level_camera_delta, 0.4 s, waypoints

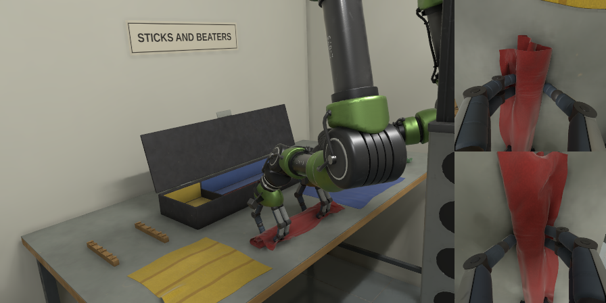R 236 477 1081, 0 100 0, 69 0 -73, 43, tips 0 -31 146, 12 30 147, -12 29 147. L 86 477 949, 0 100 0, -68 0 73, 42, tips 0 30 146, 12 -29 147, -12 -30 147. Base. Camera 1295, -2 24 97, 100 8 0

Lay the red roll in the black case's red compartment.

R500503501500500500471t500513497i500491498m500492498 L499502500500500500480t500488497i500508498m500507498 B500500500
